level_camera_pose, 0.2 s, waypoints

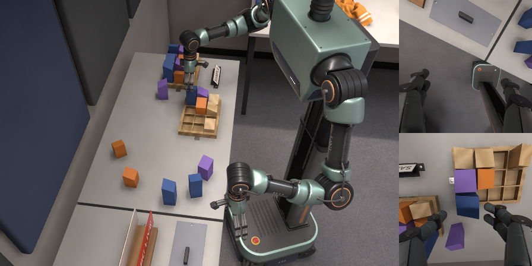R -44 1213 1321, 0 100 -1, -13 -1 -99, 68, tips 0 -43 146, 12 42 147, -12 42 147. L 111 1143 592, 0 100 0, -26 0 97, 126, tips 0 75 145, 12 -74 147, -12 -74 147. Base. Camera 1365, 0 77 64, 100 0 0
R489803580500600499487499401068t500500500i500500500m500500500 L528786398500600500474500597126t500500500i500500500m500500500 B500500500

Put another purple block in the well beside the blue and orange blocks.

R482801584500600499491499400069i500501500m500501500
